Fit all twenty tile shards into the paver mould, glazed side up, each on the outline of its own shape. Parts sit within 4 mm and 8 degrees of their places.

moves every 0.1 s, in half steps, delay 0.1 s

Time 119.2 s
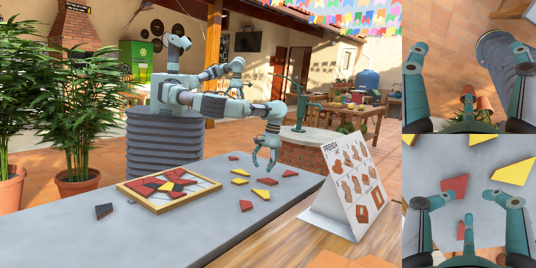C513 R579596535493600498488502599054t500465647i530518647m470517647e519532516 L558548703500600500518500402142t500582647i571459647m429459647e524504763

R635506582503488490500
R622510573503488490500
R592516556
R563518537502494494500
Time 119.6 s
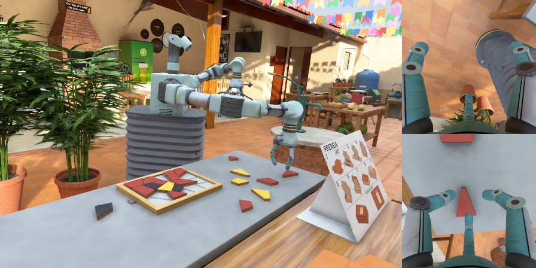C513 R602597548498600500481500598054t500465647i530518647m470517647e535533533 L558548703500600500518500402142t500582647i571459647m429459647e523504763

R533514520
hold
hold
hold
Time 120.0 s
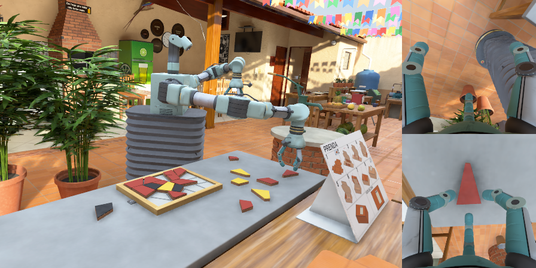C513 R608600551499600500479500598054t500465647i530518647m470517647e539535539 L557548703500600499518500402142t500582647i571459647m429459647e523504763

hold
hold
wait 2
R495498496
hold
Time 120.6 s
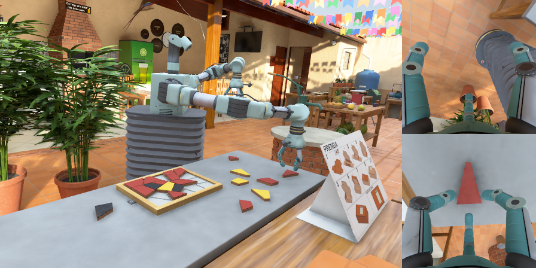C513 R608600551500600500479500598054t500465647i530518647m470517647e539535539 L558548703500600499518500402142t500582647i571459647m429459647e523504763

hold
R497496500
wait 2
R496518502
R496536502498500499500
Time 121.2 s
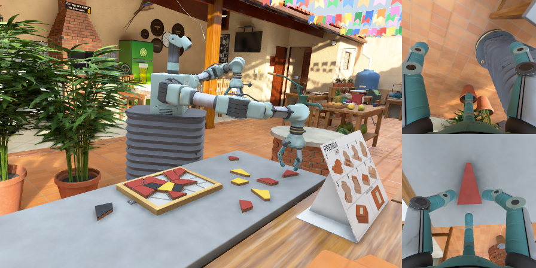C513 R608600551500600500479500598054t500465647i530518647m470517647e539535539 L557548703500600499518500402142t500582647i571459647m429459647e523504763

R496544502
R497534500t500505500i497498500m504498500
R497520500i496498500m505497500
Rt500505500i496498500m505497500
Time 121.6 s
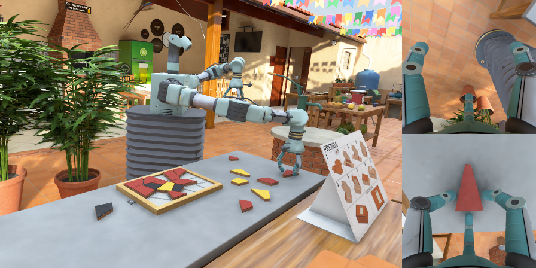C513 R608607551500600500479500598049t500468647i529517647m472516647e539539539 L558548703500600500518500402142t500582647i571459647m429459647e523504763

Rt500505500i496498500m505497500
Rt500505500i496497500m505497500
Rt500501500i500499500m502499500
Rt500504498i495497498m506497497
Rt500506497i493496497m508495496
R497494500
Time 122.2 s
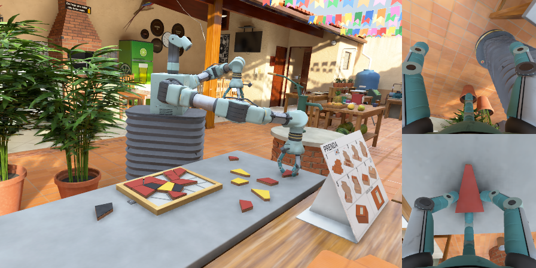C513 R608607551500600500479500598042t500471647i526515646m476514647e539539539 L558548703500600499518500402142t500582647i571459647m429459647e523504763

R497482500
R493466499
R482454493500496500500
R463448485502490501500
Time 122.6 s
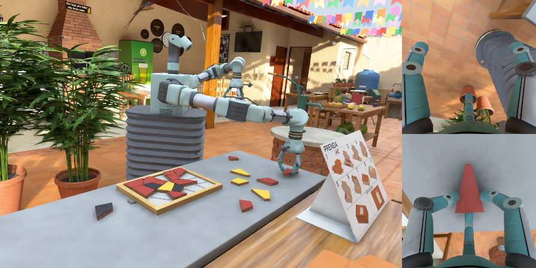C513 R608603551500600500479501598042t500471646i526515646m476514646e538537538 L558548703500600499518500402142t500582647i571459647m429459647e523504763

R431446471503478503500
R397444458505466504500
R369452448505458504500
R353460442507454504500
